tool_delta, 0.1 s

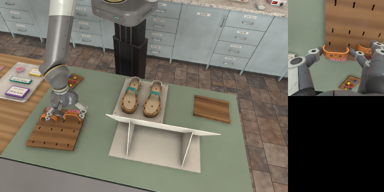R -308 769 546, 0 100 0, -100 0 4, 74, tips 0 -50 176, 30 103 173, 0 47 178, -30 106 171. Base. Camera 847, 4 75 66, 100 -6 0

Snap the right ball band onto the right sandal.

R494456482500499502485t500505500i500501499m500492500r500501498 B500500500
